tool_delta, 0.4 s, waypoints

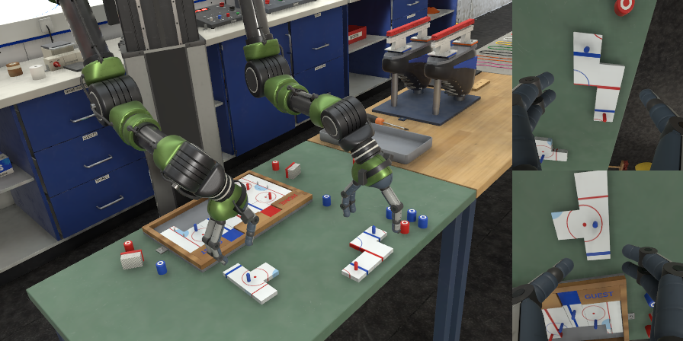R -110 611 840, 0 100 0, -77 0 -64, 58, tips 0 -38 145, 12 37 147, -12 37 146. L 196 609 907, 0 100 -1, 70 -1 -71, 103, tips 0 61 146, 12 -59 147, -12 -59 147. Base. Camera 693, -5 46 89, 99 10 0

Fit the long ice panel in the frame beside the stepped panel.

R500499532500500500501t500500500i500500500m500500500 L500502540501501501501t500500500i500500500m500500500 B500500500
